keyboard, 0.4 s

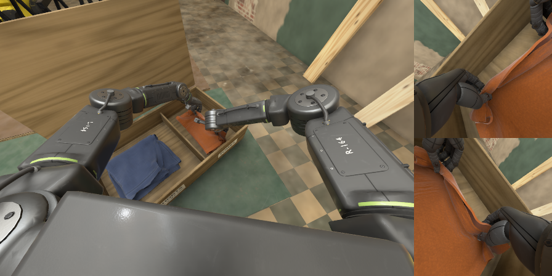R 52 591 397, -6 99 -11, 50 13 86, 3, tips 11 38 103, 18 53 105, 4 53 105, -10 45 101, -23 48 92. L -65 592 536, -11 99 -8, -78 -14 -61, 4, tips 20 -37 103, 17 -56 106, 3 -51 104, -9 -43 100, -23 -49 92. Base. Head 8 58. Camera 634, 0 85 53, 100 0 0

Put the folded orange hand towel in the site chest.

R> f1 x2 L> d1 f1 x4 middle 0 1 -1 little 0 1 0
